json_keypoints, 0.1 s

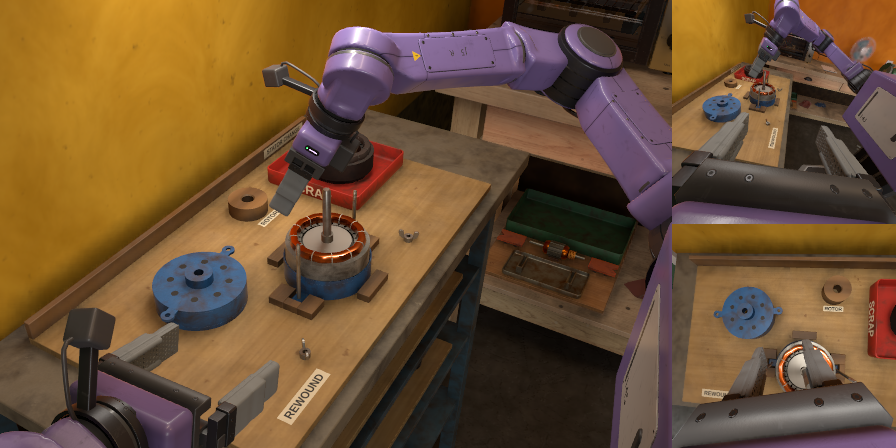R 576 -196 161, 43 3 -90, 8 -100 1, 50. L 489 159 221, -11 -95 -28, -99 11 3, 94. Camera 243 531 682, 28 -76 -58, -93 -36 2
{"right": {"points": [524.0, -199.8, 269.3, 573.0, -161.2, 160.9, 578.7, -231.3, 161.3]}, "left": {"points": [502.8, 273.1, 254.3, 432.7, 164.7, 222.6, 546.0, 152.3, 219.7]}}

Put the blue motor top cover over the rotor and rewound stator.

{"right": {"points": [570.3, -162.2, 249.1, 615.6, -116.0, 140.7, 628.0, -193.4, 141.2]}, "left": {"points": [503.1, 273.1, 254.2, 433.0, 164.8, 222.6, 546.3, 152.3, 219.6]}}
